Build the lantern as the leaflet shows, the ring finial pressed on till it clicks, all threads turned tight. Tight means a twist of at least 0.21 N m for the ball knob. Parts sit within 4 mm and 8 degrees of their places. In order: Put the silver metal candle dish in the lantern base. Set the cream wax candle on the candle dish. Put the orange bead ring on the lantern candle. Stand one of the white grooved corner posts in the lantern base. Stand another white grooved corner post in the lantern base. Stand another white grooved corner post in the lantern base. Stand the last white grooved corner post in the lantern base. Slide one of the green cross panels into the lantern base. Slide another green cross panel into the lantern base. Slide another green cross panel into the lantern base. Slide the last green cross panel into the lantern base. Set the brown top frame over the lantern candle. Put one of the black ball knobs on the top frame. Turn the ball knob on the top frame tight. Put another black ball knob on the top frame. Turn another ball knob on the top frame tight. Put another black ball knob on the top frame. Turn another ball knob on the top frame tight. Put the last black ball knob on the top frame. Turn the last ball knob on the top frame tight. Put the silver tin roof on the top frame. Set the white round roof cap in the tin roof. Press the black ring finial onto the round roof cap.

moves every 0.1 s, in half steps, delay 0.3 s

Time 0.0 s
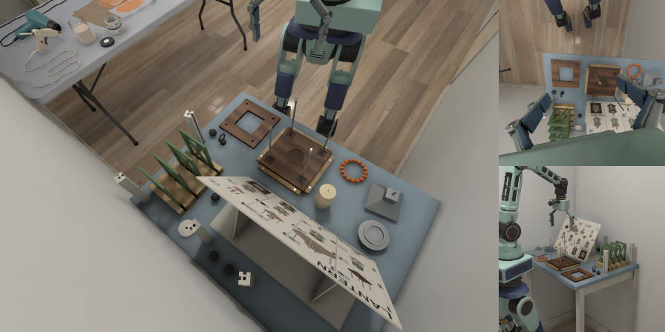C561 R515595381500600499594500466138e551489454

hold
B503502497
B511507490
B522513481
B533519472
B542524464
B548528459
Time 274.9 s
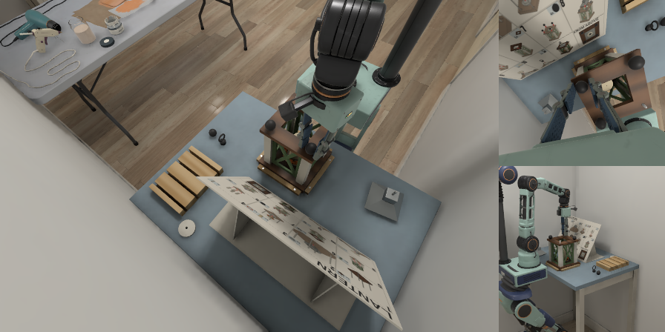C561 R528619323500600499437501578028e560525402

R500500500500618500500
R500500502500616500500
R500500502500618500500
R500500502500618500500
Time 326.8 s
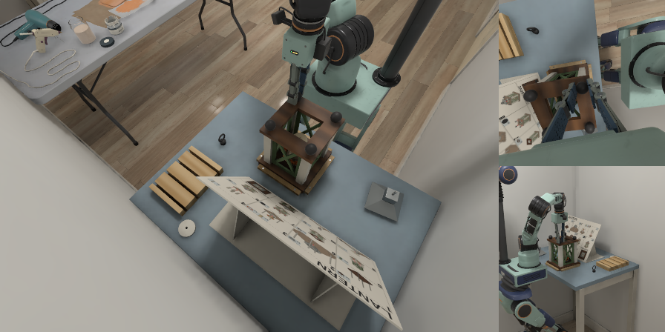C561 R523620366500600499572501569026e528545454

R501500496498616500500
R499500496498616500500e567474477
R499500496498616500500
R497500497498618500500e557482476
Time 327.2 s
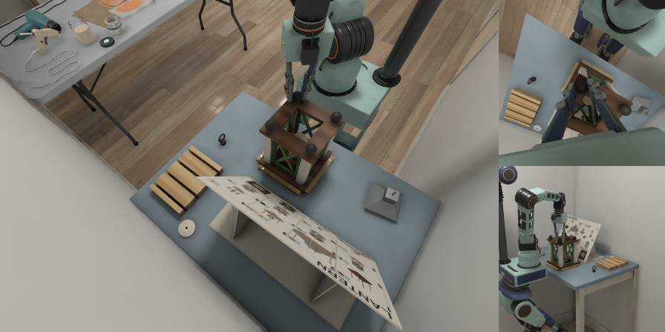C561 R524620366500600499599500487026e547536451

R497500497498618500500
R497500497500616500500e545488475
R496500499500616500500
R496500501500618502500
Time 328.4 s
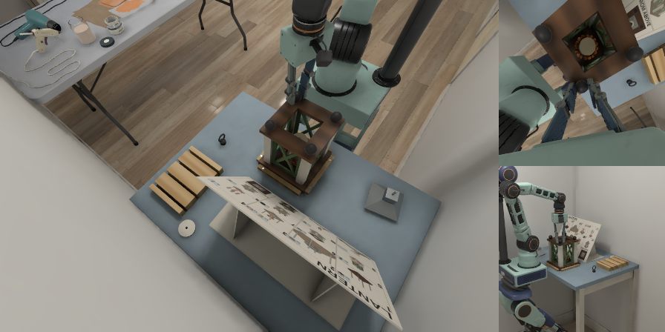C561 R523620366500600499406500467027e575529435

R500500500500572500500
hold
hold
hold
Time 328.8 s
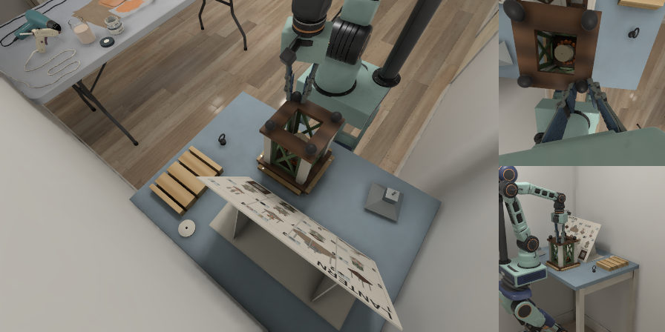C561 R524620366500600499408500539027e577529433

R500498500500502500512
hold
hold
hold
hold
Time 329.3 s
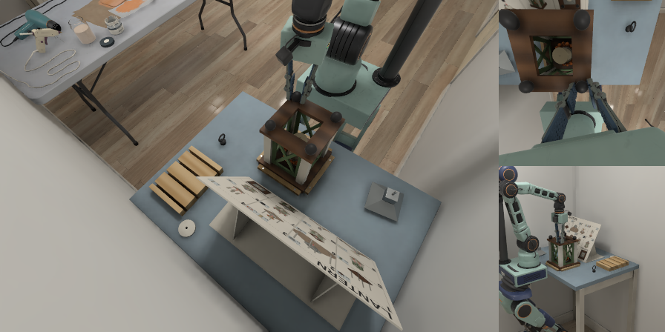C561 R523620366500600499409500541026e578529433

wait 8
R500488500500494502500
R500474500500484502500
R498454491500464500500
R497442479500444498500
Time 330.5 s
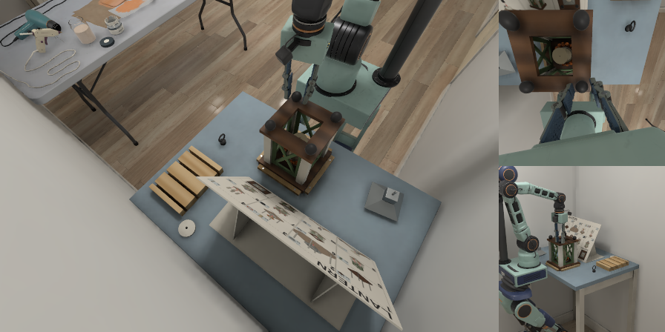C561 R523619366500600499409500541038e578529433

R494444455502420499500e460488485
R492456439502408500500e449486472
R494478455500438500500e459490480
Re473498502
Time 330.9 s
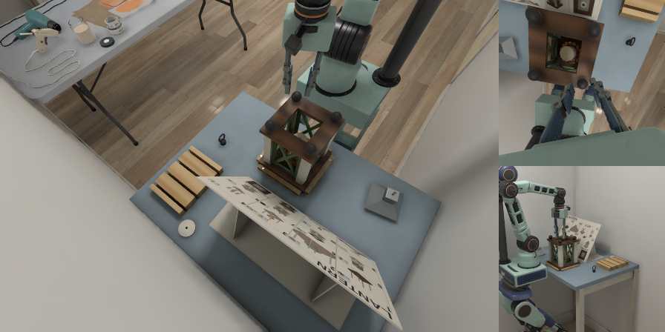C561 R523609362499600499400500508038e574528433

R500498500498496500500e476502515
R500500500e476504517
Re474504514
Re472504514
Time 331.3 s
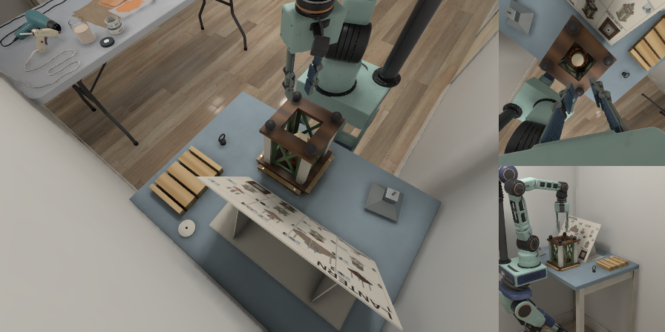C561 R522604355499600499404499471038e566527432

Re472506514
R498500481500482500514e470500495
R497496436500438500500e471488446
R497494399502402500500e481480405
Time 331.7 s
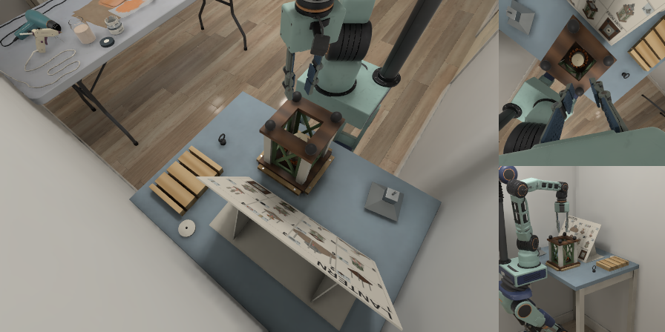C561 R522604355500600499404499471038e560528435

R504496386500388500500
R514496386498384500500
R524498395498386500500
R538502400498386501500
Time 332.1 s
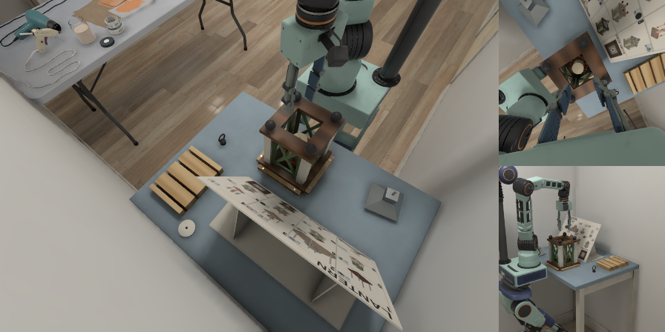C561 R522603339500600500432500426052e557525417

R549504411498386500500
R563510424498388500500
R572522439498394500500
R583534454498406500500
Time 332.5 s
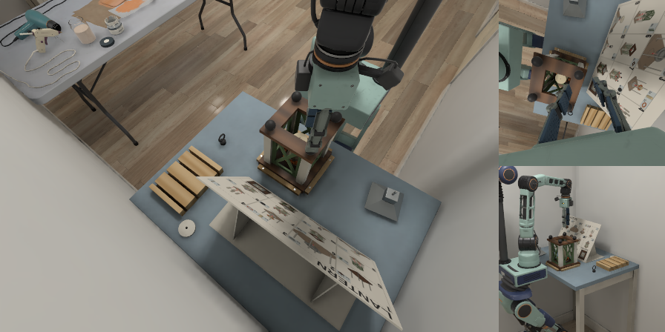C561 R528603317500600499512500401052e562525397

R590548467498426500500
R593556479498448500500
R597560490498468500500
R598560500500484500500
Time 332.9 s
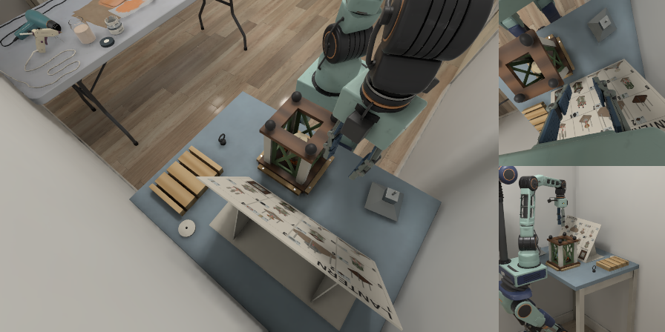C561 R545609304500600499577500436052e565526389

R599558509
R594558512499500498500
R589560515
R576562516
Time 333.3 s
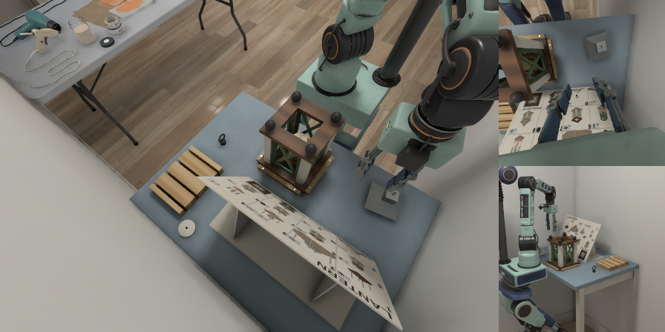C561 R563621302499600499589500454052e568527388

R556560513
R535552508
R516538504
R506522501
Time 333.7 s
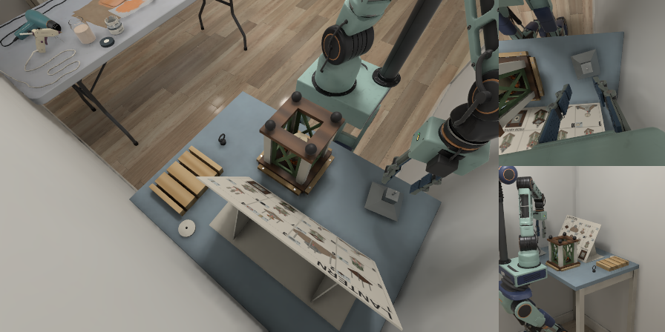C561 R584636305500600499589500454052e574528385

R500510502
hold
hold
hold
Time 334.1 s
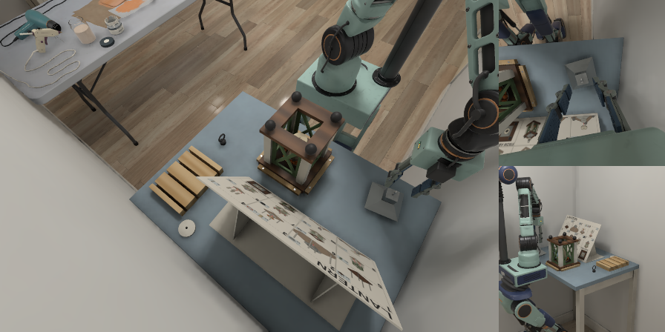C561 R588643306500600499589499454052e575529382

hold
R500516500
R500534498
R500554498
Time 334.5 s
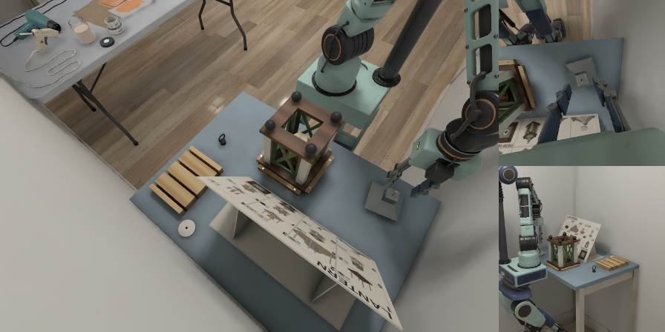C561 R588643306500600499589499454052e575529383

R500562500
R500548500
R500526502
R500510502
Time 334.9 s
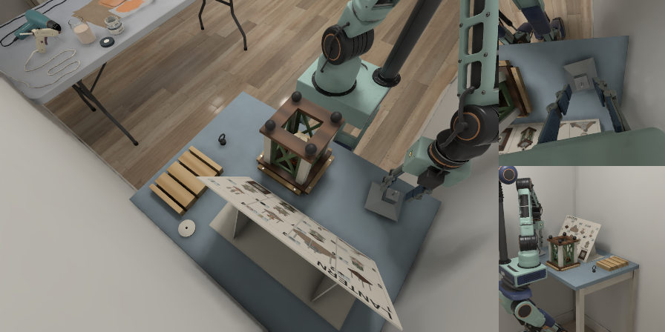C561 R588654306500600499589499453052e577531377

hold
hold
R500500500500500500468
hold
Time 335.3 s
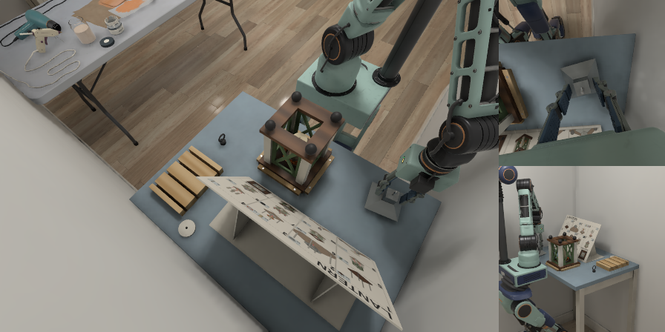C561 R588657306500600499589499454052e578532375

hold
hold
hold
hold
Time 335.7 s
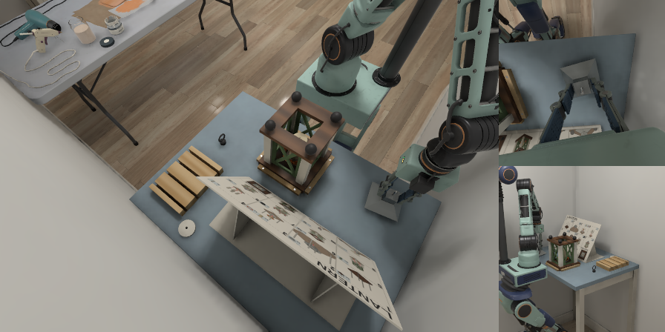C561 R588657306500600499589499453032e578532375

hold
hold
hold
Re488500497
